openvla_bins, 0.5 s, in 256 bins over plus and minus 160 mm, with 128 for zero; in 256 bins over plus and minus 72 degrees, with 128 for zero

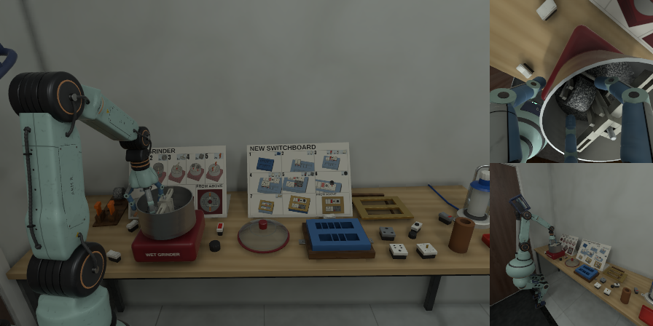R -332 151 1066, 5 92 40, 100 -4 -5, 84, tips 0 -52 146, 43 23 147, -43 23 147. Base. Camera 724, -5 -91 -41

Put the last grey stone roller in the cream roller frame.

116 59 104 129 128 128 140 128 130 128 126 128 128 129 128 128 128 128 128
